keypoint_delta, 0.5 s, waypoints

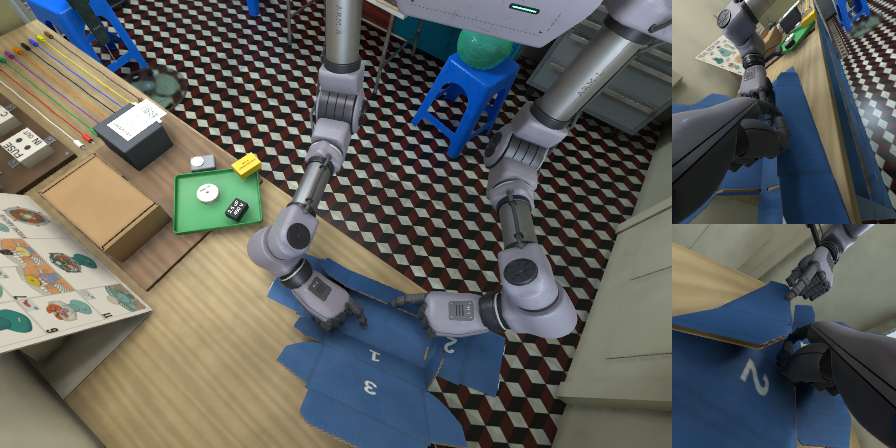R 39 711 125, 13 90 -42, 89 -30 -35, 0, tips 33 78 95, 26 110 121, 5 40 64, -11 38 58, -27 36 55. L 226 666 126, -11 99 -7, 98 10 -18, 0, tips 33 -78 94, 27 -118 117, 5 -40 64, -11 -37 59, -27 -36 55. Base. Camera 1506, 5 89 45, 100 -6 0

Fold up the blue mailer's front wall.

R501507504493501503493503503t500500500i498482505m500500500r500500500l500500501 L573501561477495478477490469t500500500i498514506m500500500r500500500l500500500
